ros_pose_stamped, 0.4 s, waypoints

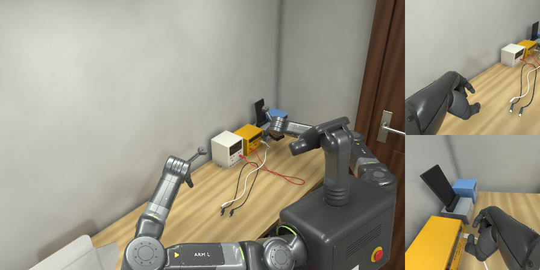R 725 -356 81, 63 19 -75, 14 -98 -13, 8, tips 18 31 106, 18 63 107, 7 43 69, -10 41 61, -21 39 55. L 485 221 232, 8 -38 -92, -100 1 -9, 14, tips 15 -27 124, 16 -68 126, 7 -43 74, -10 -40 66, -21 -39 60. Base. Camera -401 651 1012, 74 -43 -52, -53 -84 -7
right_pose: {position: {x: 0.7251, y: -0.3565, z: 0.0807}, orientation: {x: -0.935, y: -0.044, z: -0.342, w: 0.087}}
right_gripper: {position: 0.0077}
right_thumb: {thumb_x: 0.0180, thumb_y: 0.0305, thumb_z: 0.1061}
right_index: {index_x: 0.0181, index_y: 0.0633, index_z: 0.1074}
right_middle: {middle_x: 0.0067, middle_y: 0.0432, middle_z: 0.0694}
right_ring: {ring_x: -0.0100, ring_y: 0.0412, ring_z: 0.0609}
right_little: {little_x: -0.0214, little_y: 0.0393, little_z: 0.0552}
left_pose: {position: {x: 0.4846, y: 0.2207, z: 0.2321}, orientation: {x: 0.683, y: -0.704, z: 0.165, w: 0.105}}
left_gripper: {position: 0.0140}
left_thumb: {thumb_x: 0.0153, thumb_y: -0.0266, thumb_z: 0.1239}
left_index: {index_x: 0.0156, index_y: -0.0677, index_z: 0.1259}
left_middle: {middle_x: 0.0066, middle_y: -0.0434, middle_z: 0.0740}
left_ring: {ring_x: -0.0098, ring_y: -0.0401, ring_z: 0.0663}
left_little: {little_x: -0.0211, little_y: -0.0388, little_z: 0.0597}
base: {forward: 0.0000, left: 0.0000, turn_left: 0.000}

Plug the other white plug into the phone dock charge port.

right_pose: {position: {x: 0.7203, y: -0.3580, z: 0.0855}, orientation: {x: -0.935, y: -0.043, z: -0.340, w: 0.088}}
right_gripper: {position: 0.0078}
right_thumb: {thumb_x: 0.0182, thumb_y: 0.0306, thumb_z: 0.1056}
right_index: {index_x: 0.0181, index_y: 0.0635, index_z: 0.1074}
right_middle: {middle_x: 0.0057, middle_y: 0.0434, middle_z: 0.0734}
right_ring: {ring_x: -0.0100, ring_y: 0.0402, ring_z: 0.0659}
right_little: {little_x: -0.0216, little_y: 0.0393, little_z: 0.0588}
left_pose: {position: {x: 0.4850, y: 0.2209, z: 0.2315}, orientation: {x: 0.683, y: -0.704, z: 0.165, w: 0.105}}
left_gripper: {position: 0.0141}
left_thumb: {thumb_x: 0.0152, thumb_y: -0.0264, thumb_z: 0.1239}
left_index: {index_x: 0.0147, index_y: -0.0684, index_z: 0.1259}
left_middle: {middle_x: 0.0065, middle_y: -0.0442, middle_z: 0.0741}
left_ring: {ring_x: -0.0098, ring_y: -0.0401, ring_z: 0.0657}
left_little: {little_x: -0.0209, little_y: -0.0387, little_z: 0.0598}
base: {forward: 0.0000, left: 0.0001, turn_left: 0.000}
